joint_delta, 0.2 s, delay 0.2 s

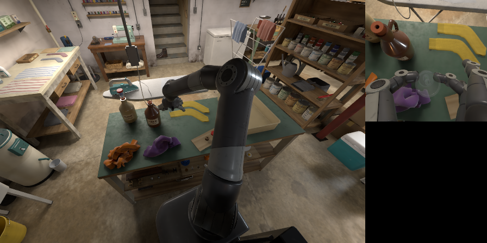R joints 44 41 49 102 127 -38 -31, 732 -93 244, 46 -8 -88, -16 -99 0, 30, tips 0 -27 157, 30 95 176, 0 26 159, -30 97 176. Torso joints 850. Camera 13 125 900, 63 -28 -73, -40 -92 0

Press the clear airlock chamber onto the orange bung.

R436549545376568400438485t500518492i500500500m500471484r500500500
